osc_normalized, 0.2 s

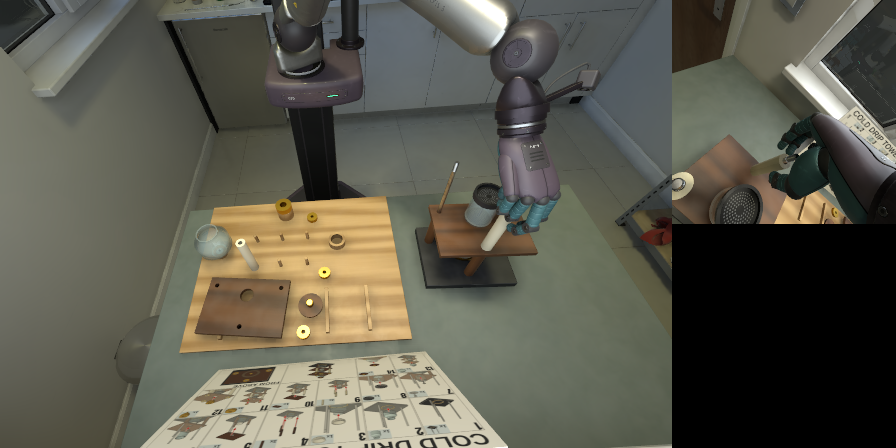R 660 377 246, -2 0 -100, 98 18 -2, 33, tips 15 22 124, 20 70 126, 3 70 126, -10 40 66, -22 39 60. Base. Camera 955 91 662, -58 -2 -82, 4 100 -5

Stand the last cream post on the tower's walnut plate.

[-0.005, -0.002, 0.210, 0.000, 0.000, 0.000, 0.28, 0.000, 0.013, 0.001, 0.006, -0.008, -0.006, 0.010, 0.002, -0.006, 0.000, 0.000, 0.000, 0.000, 0.000, 0.000, 0.000, 0.000, 0.000]
